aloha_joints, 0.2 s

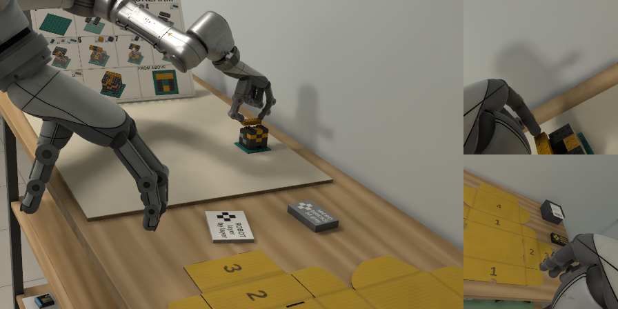R joints 61 110 -49 117 -86 61 -148, 493 -400 280, 0 0 -100, 100 0 0, 104, tips 9 -10 133, 25 112 135, 7 113 135, -11 113 131. L joints 50 77 -62 105 45 -64 87, 684 463 73, 5 -8 -100, -84 -54 0, 25, tips 15 -21 122, 17 -77 124, 7 -48 68, -11 -46 61. Torso joints 670. Base. Camera 619 -997 598, 2 92 -39, 100 2 8
[0.870, 1.344, -1.076, 1.836, 0.790, -1.121, 1.518, 0.24, 0.015, -0.021, 0.122, 0.017, -0.077, 0.124, 0.007, -0.048, 0.068, -0.011, -0.046, 0.061, 1.073, 1.920, -0.850, 2.050, -1.504, 1.056, -2.581, 1.00, 0.009, -0.010, 0.133, 0.025, 0.112, 0.135, 0.007, 0.113, 0.135, -0.011, 0.113, 0.131, 0.670, 0.000, 0.000, 0.000]

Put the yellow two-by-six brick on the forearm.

[0.859, 1.338, -1.078, 1.832, 0.775, -1.111, 1.524, 0.10, 0.016, -0.030, 0.120, 0.018, -0.068, 0.121, 0.007, -0.048, 0.068, -0.011, -0.045, 0.061, 1.073, 1.920, -0.850, 2.050, -1.504, 1.056, -2.581, 1.00, 0.009, -0.010, 0.133, 0.025, 0.112, 0.135, 0.007, 0.113, 0.135, -0.011, 0.113, 0.131, 0.670, 0.000, 0.000, 0.000]
